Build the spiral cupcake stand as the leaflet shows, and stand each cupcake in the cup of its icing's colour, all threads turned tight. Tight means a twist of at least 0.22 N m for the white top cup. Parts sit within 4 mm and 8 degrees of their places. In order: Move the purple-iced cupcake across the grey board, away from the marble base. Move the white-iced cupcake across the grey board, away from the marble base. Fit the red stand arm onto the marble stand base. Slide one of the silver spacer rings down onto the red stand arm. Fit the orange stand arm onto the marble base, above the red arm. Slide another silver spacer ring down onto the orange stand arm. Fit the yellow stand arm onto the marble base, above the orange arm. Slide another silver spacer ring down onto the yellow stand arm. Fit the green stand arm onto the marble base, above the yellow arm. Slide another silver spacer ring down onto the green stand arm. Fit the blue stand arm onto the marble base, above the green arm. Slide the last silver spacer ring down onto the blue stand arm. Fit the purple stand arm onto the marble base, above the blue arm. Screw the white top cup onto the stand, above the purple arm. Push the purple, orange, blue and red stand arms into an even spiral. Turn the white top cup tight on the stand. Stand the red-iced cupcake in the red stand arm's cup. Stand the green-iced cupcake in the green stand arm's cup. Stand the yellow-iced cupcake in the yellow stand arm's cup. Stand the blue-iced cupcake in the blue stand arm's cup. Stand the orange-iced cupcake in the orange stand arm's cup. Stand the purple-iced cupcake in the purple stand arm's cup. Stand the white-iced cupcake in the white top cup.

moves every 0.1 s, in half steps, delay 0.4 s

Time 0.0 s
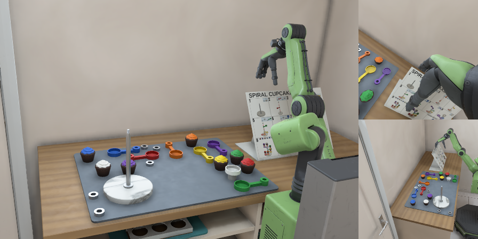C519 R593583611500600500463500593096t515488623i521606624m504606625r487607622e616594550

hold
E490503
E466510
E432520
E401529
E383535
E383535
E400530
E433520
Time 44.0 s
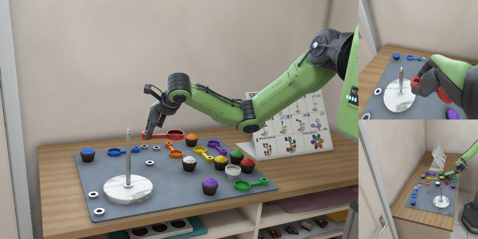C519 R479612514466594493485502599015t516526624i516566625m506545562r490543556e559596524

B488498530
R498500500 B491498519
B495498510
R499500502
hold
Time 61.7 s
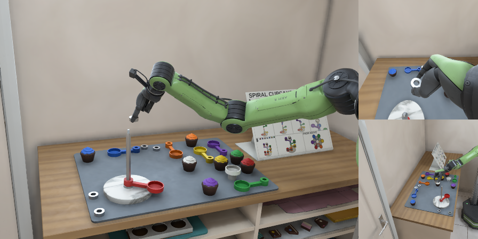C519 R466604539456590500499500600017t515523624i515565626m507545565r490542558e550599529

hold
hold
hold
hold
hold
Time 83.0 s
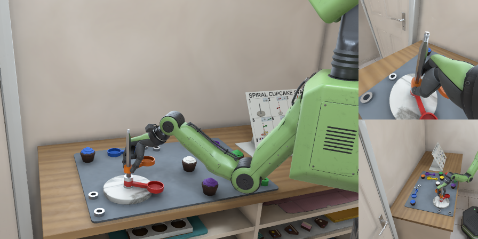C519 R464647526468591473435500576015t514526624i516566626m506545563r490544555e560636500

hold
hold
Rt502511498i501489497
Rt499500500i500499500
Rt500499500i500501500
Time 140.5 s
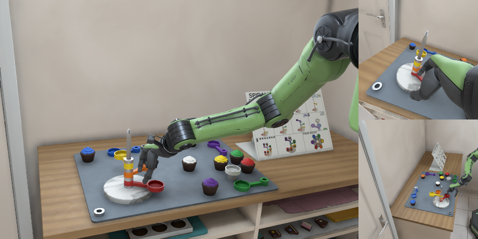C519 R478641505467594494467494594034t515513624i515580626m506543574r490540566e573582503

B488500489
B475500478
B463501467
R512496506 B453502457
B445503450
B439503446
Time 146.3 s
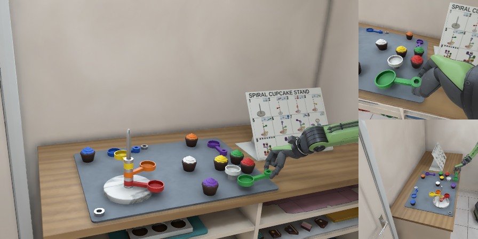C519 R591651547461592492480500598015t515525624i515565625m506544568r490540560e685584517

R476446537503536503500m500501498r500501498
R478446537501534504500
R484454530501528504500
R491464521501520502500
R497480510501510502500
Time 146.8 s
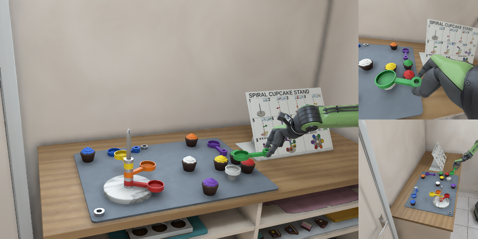C519 R586634554461592507512497599015t515525624i515565625m506544565r490542557e676582520

R499492503501504502500
hold
hold
B501500501
B507500508
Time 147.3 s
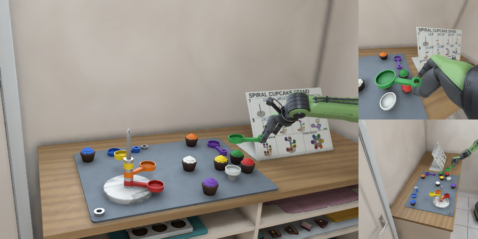C519 R583626559460591514528497596016t515525624i515565625m506545564r490542556e670582521

R500500500 B517500522
B529501538
R489502498 B540502552
R486502496 B549503561
B553503566
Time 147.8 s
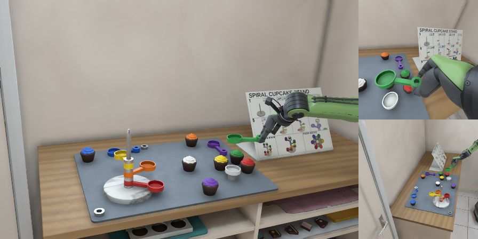C519 R577626556459590513525497597016t515525624i515565625m506545564r490542556e664582521

B555503568
B553503567
B548503562
B540502553
R504498500500500500500 B531501539
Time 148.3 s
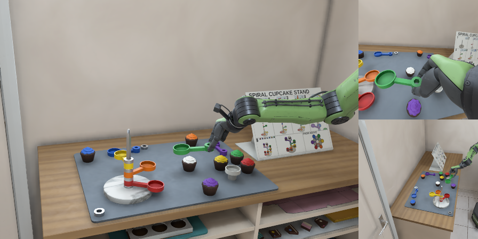C519 R520626527458591503502497600016t515525624i515565625m506545564r490542556e614582513

B519501524
B508500510
R510496505
hold
hold
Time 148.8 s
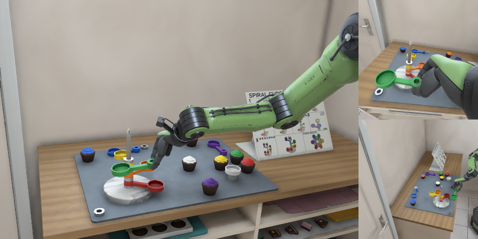C519 R483627497459591496485497599016t515525624i515565625m506545564r490542556e578582500

hold
hold
R500500500
hold
hold
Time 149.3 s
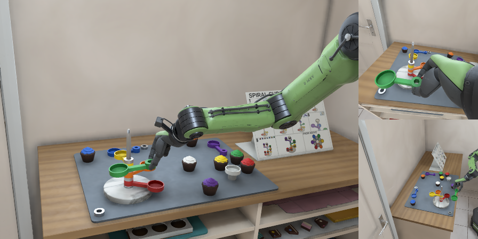C519 R484626497458591496485497599016t515525624i515565625m506545564r490542556e578582500

hold
R489480507502510500500
R479458519502520500500
R466438532502528500500
R459426543502532498500
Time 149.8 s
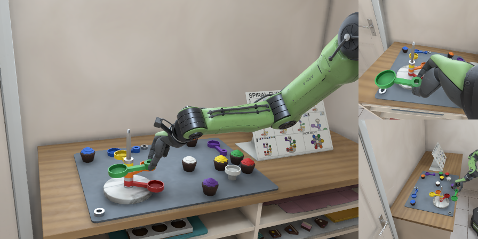C519 R484626497458591496484497599016t515525624i515565625m506545564r490542556e578582500

R454424555502532498500
R452432565500530500500
R453450573498526502500
R459470575496520502500
R472490566496516504500
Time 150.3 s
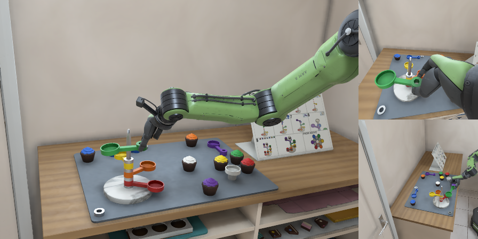C519 R475610507460591508510495599016t515525624i515565625m506545564r490542556e563577496

R483504551498512504500
R492506528
R499500510500502502500
hold
R502500498
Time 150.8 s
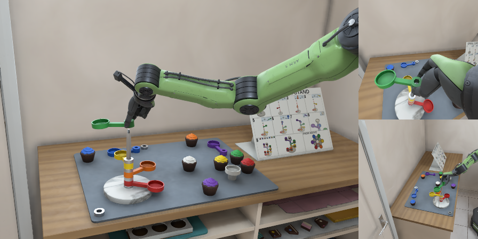C519 R465604525460591512528499596016t515525624i515565625m506545564r490542556e551569494

hold
hold
hold
hold
R500506498e500508500
R500520500e500522500
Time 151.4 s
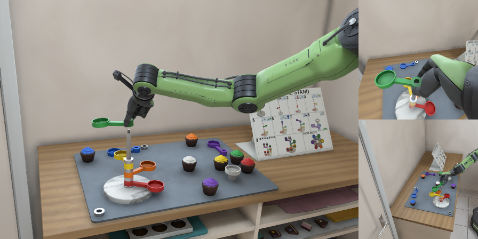C519 R465604526460591512529500596016t515525624i515565625m506545564r490542556e551569494

R500536500e500536500
R500546500e500544500
R500554500e502548498
R500552500e502546498
R500544498e500542500
R500540498e500542500
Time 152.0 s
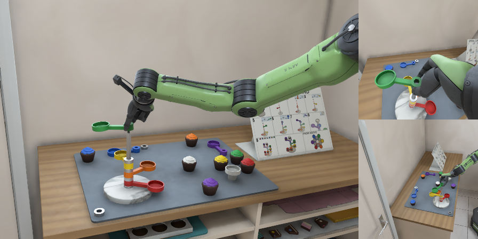C519 R465611526460591512528500596016t515525624i515565625m506545564r490542556e551576494

R500542500e500542500
R500542500e500542500
R500542500e500542500
R500540500e500542500
R500532500e498540502
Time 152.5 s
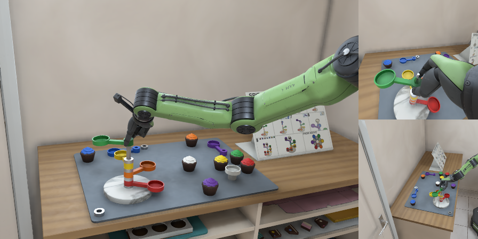C519 R465624526460591512528500596016t514525624i515565625m506545564r490542556e551588494

R500518500e498526502
Re500510502
hold
R500500500
hold
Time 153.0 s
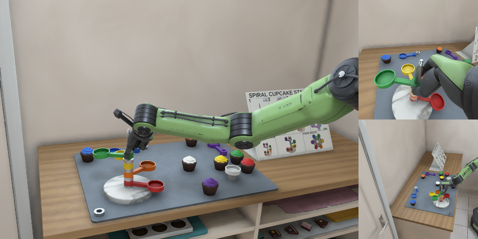C519 R465634526460591512529500596016t514525624i515565625m506545564r490542556e551598494

hold
Rt502512497i502489497m500500499r500501500
Rt500501500i500499500m500500499r500501500
Rt500499500i500501500m500500501r500499500
Rt500498500i500502500m500500501r500499500
Rt500497500i500503500
Rt500493500i500509500m500500502r500500502
Rt501489500i500513500m500499505r500499505
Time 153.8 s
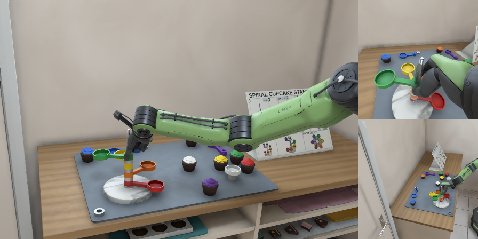C519 R465634526460591512529500596017t514523624i515566626m506545563r490543556e551598494

Rt501493500i500510500m500500506r500500507
Rm500500506r500499506
Rm500500505r500499505
Rm500499504
Rr500500502
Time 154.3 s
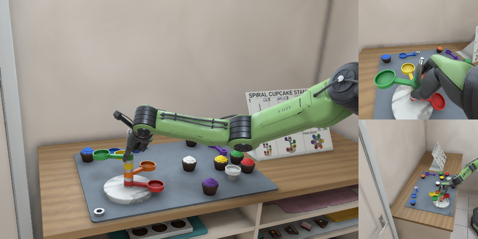C519 R465634526460591512529500596033t515513624i515579626m506544568r490541560e551598494

R508506495500500496500
R525518488503498490500r500500501
R540532477503496486500
R546542465503492482500
R537546454501484482500
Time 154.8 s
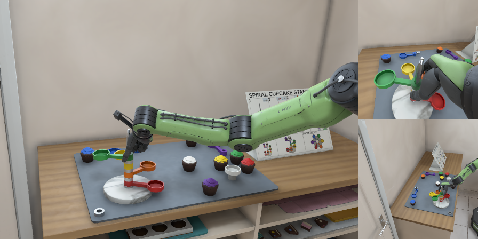C519 R465634526461591512529499596034t515513624i515580626m506543574r490540565e551598494

R520546447499476488500
R502544444496472494500
R484538443494468498500
R468534442492466501500
R456528443491466507500
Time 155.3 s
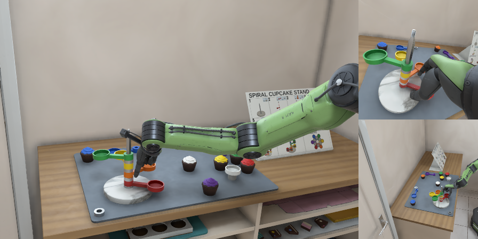C519 R475645516472595510516494599034t515513624i515580626m506543574r490540566e559605494

R445522446493466510500
R439518450493468512500
R435516456495468514500
R430516461495468514500
R432514469497472512500
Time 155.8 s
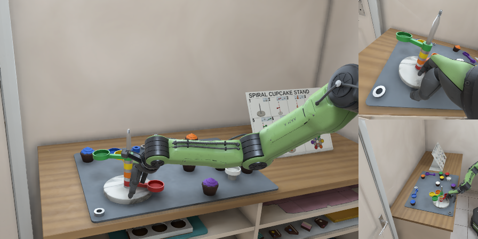C519 R466654500468595495485500599034t515513624i515580626m506543574r490540566e559611488

R445512482499478508500
R464510494502486504500
R486504499
hold
hold
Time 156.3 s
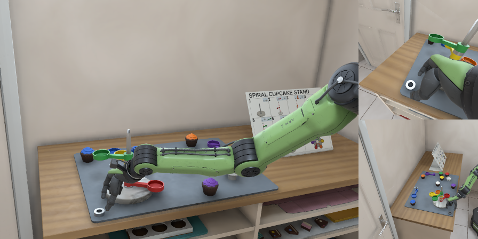C519 R448658491462591483459501591034t515513624i515580626m506543574r490540566e552610479

hold
hold
hold
R500500500
hold
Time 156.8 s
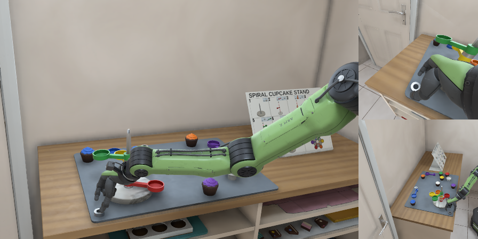C519 R447658491462591482457500590034t515513624i515580626m506543574r490540566e550610478

hold
R500516500500498500500t500504500i500496500
R500532500500494502500t500505500i500495500
R500534500500494500500t500505500i500495500
R500526500500496500500t500504500i500494500
R500516500t500504500i500494500
R502508500500498500500t500504500i500494500
Rt500504500i500493500
